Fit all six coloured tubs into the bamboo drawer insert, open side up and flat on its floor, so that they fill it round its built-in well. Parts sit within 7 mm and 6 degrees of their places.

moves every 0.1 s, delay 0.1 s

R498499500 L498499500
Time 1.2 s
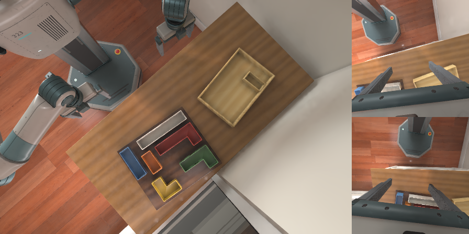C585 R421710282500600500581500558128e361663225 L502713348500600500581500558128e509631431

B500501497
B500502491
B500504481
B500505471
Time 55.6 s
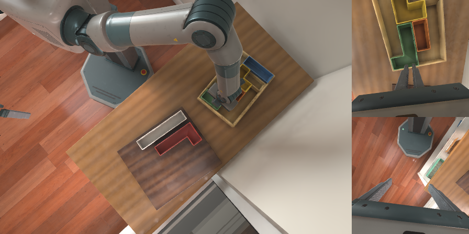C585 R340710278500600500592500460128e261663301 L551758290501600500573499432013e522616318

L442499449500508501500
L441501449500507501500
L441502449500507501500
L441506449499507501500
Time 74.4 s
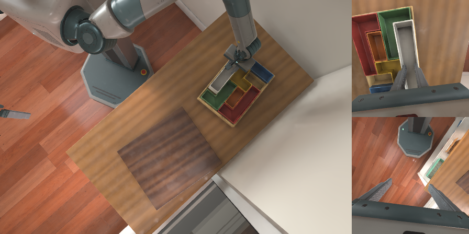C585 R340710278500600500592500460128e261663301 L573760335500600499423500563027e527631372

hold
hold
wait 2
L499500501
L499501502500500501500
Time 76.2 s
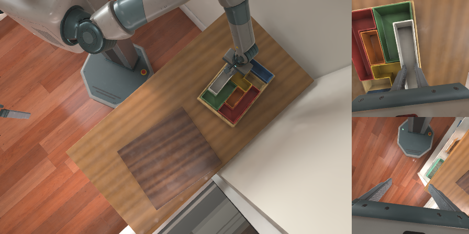C585 R340710278500600500592500460128e261663301 L573768334499600500423499564027e530636369

L500514502
L499510502
L499506502
hold
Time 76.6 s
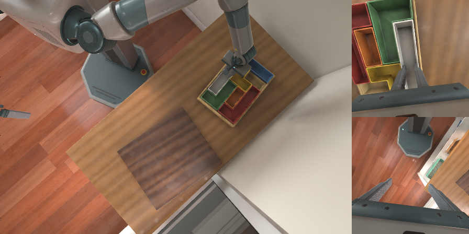C585 R340710278500600500592500460128e261663301 L573773334499600500423499564027e532639368

hold
hold
L500500501500500500490
L500499501500500500490
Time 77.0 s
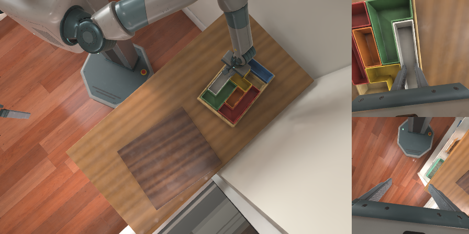C585 R340710278500600500592500460128e261663301 L573774334499600500423500564027e532639368

L500497501500500500490
L499494501500500500496
L499487501
L499481501
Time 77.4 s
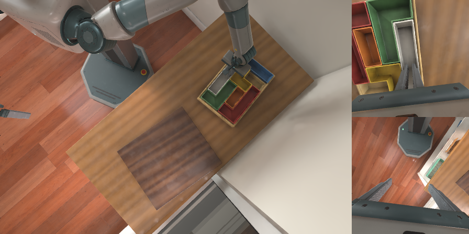C585 R340710278500600500592500460128e261663301 L573773334499600500423499564013e532639367

L499475501
L498472501
L494474501
L488477501499500500540
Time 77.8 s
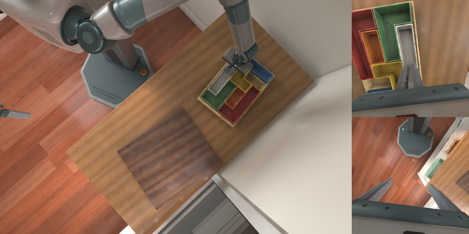C585 R340710278500600500592500460128e261663301 L572765334499600500423499564013e529634369

L476472501500500500540
L465465500500500500540e478456494
L456457501500500500540e471444485
L453455500500500500540e467437472
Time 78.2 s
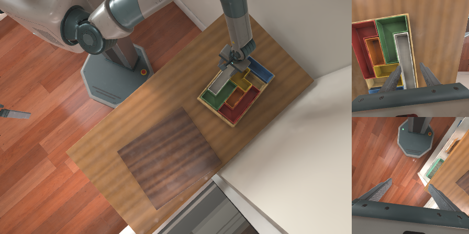C585 R340710278500600500592500460128e261663301 L565756334500600500423500564080e525625369

L457460501500500500535e467440459
L464466500e470448448
L469472501e472456441
L473474501e472463438
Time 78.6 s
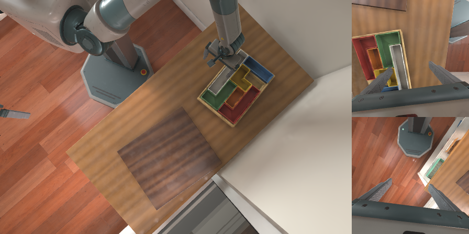C585 R340710278500600500592500460128e261663301 L551743334500600500423500564128e514605357

L474475502e472469435
L475475502e472474434
L477477502e473481437
L481481501e478487446
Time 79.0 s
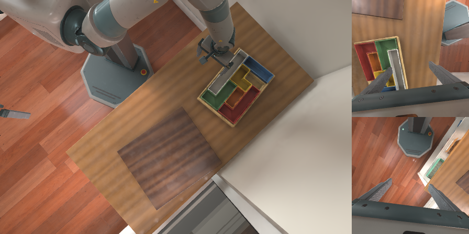C585 R340710278500600500592500460128e261663301 L543735334500600501423500564128e504593337

L487486500e484493459
L493492500e491497475
hold
hold
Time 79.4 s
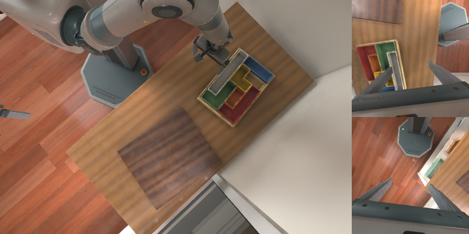C585 R340710278500600500592500460128e261663301 L538731334500600500423500564128e498590322

hold
hold
hold
hold
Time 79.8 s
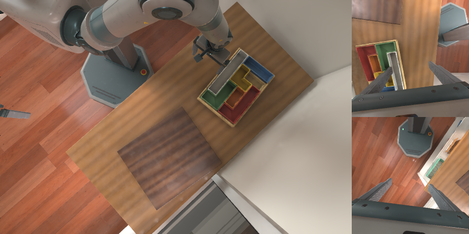C585 R340710278500600500592500460128e261663301 L538731334500600500423500564128e498590322

hold
hold
hold
hold
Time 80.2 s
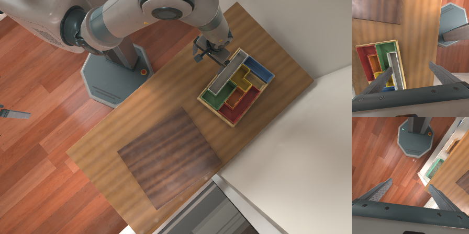C585 R340710278500600500592500460128e261663301 L538731334500600500423500564128e498590322

done
